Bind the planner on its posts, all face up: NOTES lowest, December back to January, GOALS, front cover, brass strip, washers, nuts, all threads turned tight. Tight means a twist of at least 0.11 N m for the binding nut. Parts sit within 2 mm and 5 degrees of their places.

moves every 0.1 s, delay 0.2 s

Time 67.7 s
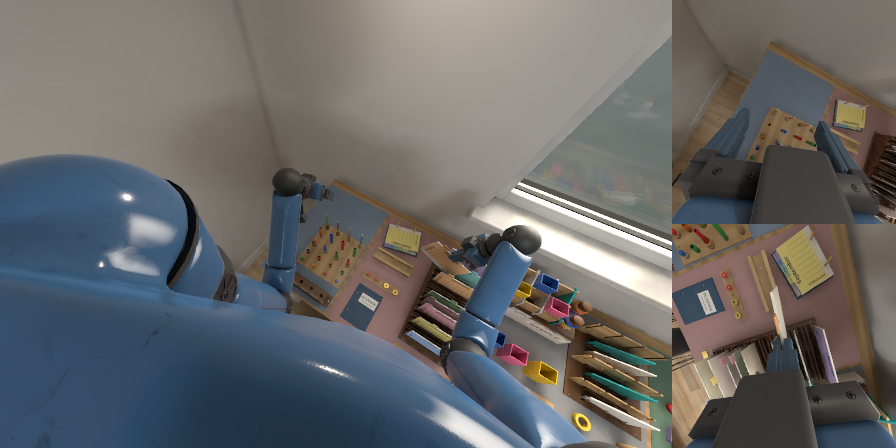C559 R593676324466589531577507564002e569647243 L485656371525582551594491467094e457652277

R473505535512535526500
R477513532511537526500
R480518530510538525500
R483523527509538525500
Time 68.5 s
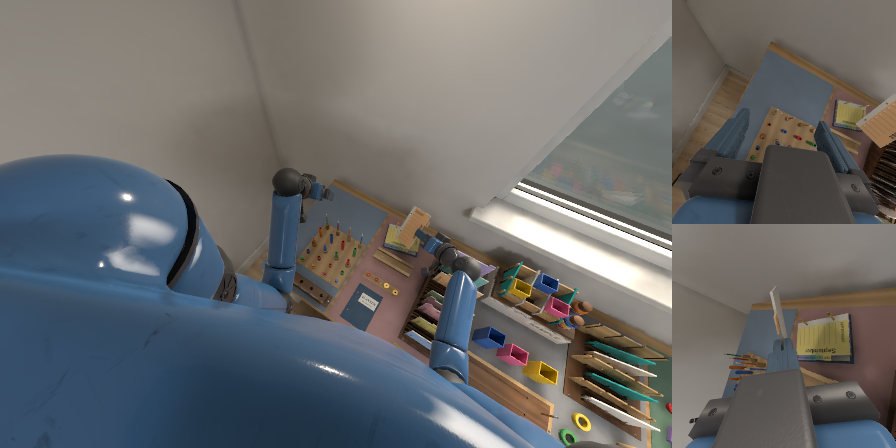C559 R576689349482547586578561483002e555652226 L485655371525582551594491467094e457652277

R495529509511534527500
R497525505510529525500
R498521502509524523500
R499519501509521522500
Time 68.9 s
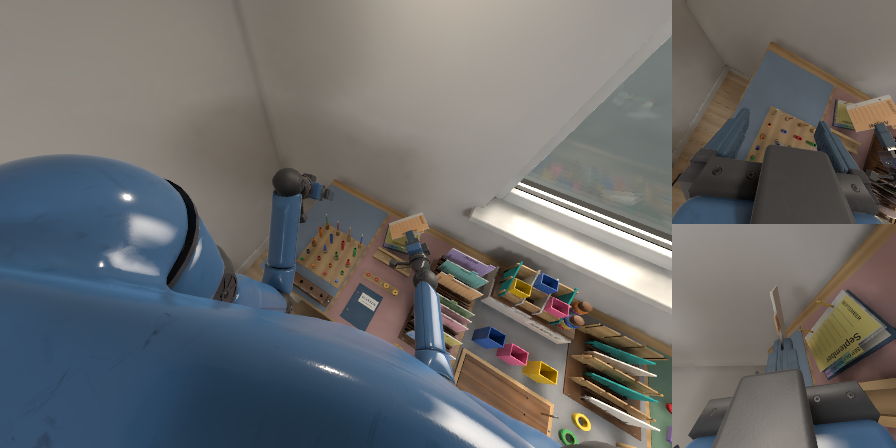C559 R574701354513530594534588467002e553652226 L485655371525582551594491467094e457652277

R499518501509520521500
R500517501508518520500
R501513502505510512500
R502508503
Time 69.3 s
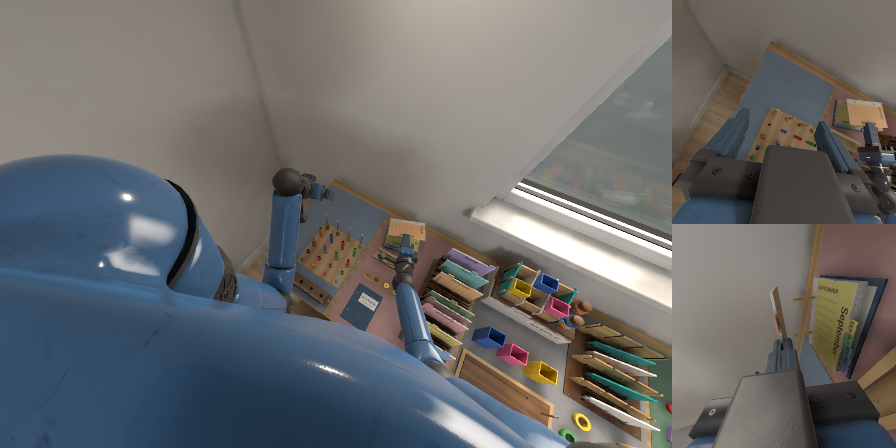C559 R574709355533525591495597476002e552651234 L485655371525582551594491467094e457652277

hold
hold
hold
hold
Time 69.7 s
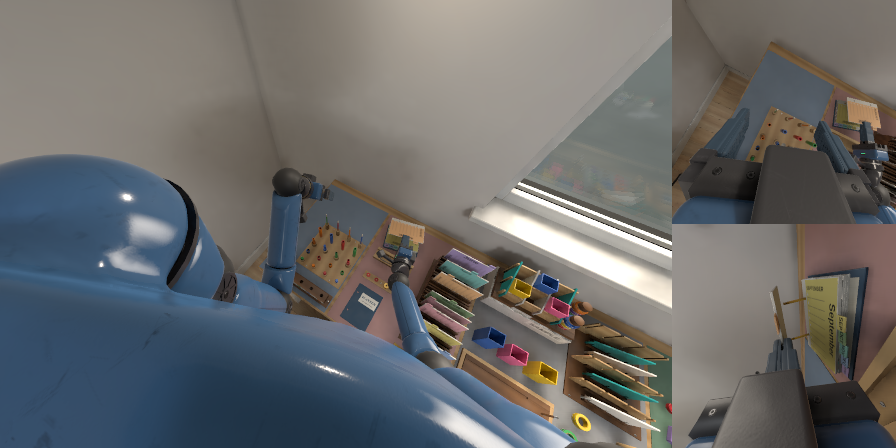C559 R574711355534524591492597477002e552650237 L485656371525582551594491467094e457652277

hold
R499502500
R499505500
R500506500
R500507500
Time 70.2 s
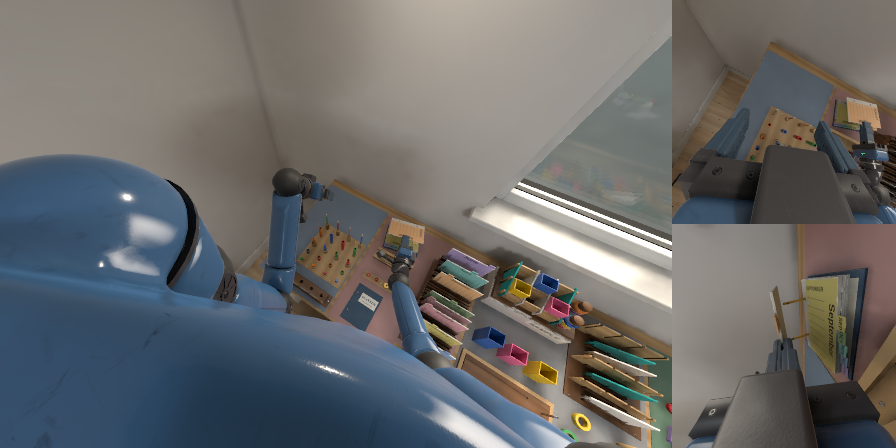C559 R574712355534524591492597477002e552650238 L485655371525582551594491467094e457652277

R500513500499501500500
R500517500
R500518500499500501500
R500517500498500501526
